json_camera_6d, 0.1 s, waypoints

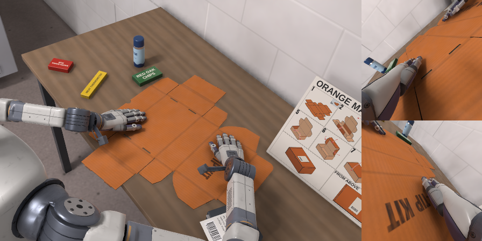R 139 151 1256, -7 49 87, 1 -87 49, 29, tips 55 104 74, 27 143 97, 4 153 102, -18 145 97, -39 120 89. L -207 55 1314, 11 56 82, -75 59 -30, 30, tips 56 -104 74, 26 -144 96, 4 -154 101, -17 -145 97, -40 -120 89. Base. Camera 1798, 7 -68 -73
{"right": {"position": [0.139, 0.151, 1.256], "rotation": [-0.998, -0.042, -0.053, 0.011, -0.872, 0.489], "gripper": 0.029, "thumb": [0.055, 0.104, 0.074], "index": [0.027, 0.143, 0.097], "middle": [0.004, 0.153, 0.102], "ring": [-0.018, 0.145, 0.097], "little": [-0.039, 0.120, 0.089]}, "left": {"position": [-0.207, 0.055, 1.314], "rotation": [0.649, 0.586, -0.485, -0.753, 0.586, -0.301], "gripper": 0.030, "thumb": [0.056, -0.104, 0.074], "index": [0.026, -0.144, 0.096], "middle": [0.004, -0.154, 0.101], "ring": [-0.017, -0.145, 0.097], "little": [-0.040, -0.120, 0.089]}, "base": [0.000, 0.000, 0.000]}

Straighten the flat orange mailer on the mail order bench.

{"right": {"position": [0.140, 0.161, 1.254], "rotation": [-0.996, -0.005, -0.093, -0.043, -0.858, 0.512], "gripper": 0.026, "thumb": [0.055, 0.104, 0.074], "index": [0.027, 0.143, 0.096], "middle": [0.005, 0.146, 0.110], "ring": [-0.018, 0.145, 0.097], "little": [-0.039, 0.123, 0.085]}, "left": {"position": [-0.213, 0.090, 1.287], "rotation": [0.632, 0.596, -0.495, -0.769, 0.563, -0.303], "gripper": 0.015, "thumb": [0.056, -0.104, 0.074], "index": [0.026, -0.144, 0.097], "middle": [0.006, -0.146, 0.110], "ring": [-0.018, -0.144, 0.098], "little": [-0.040, -0.123, 0.085]}, "base": [0.000, -0.001, 0.000]}
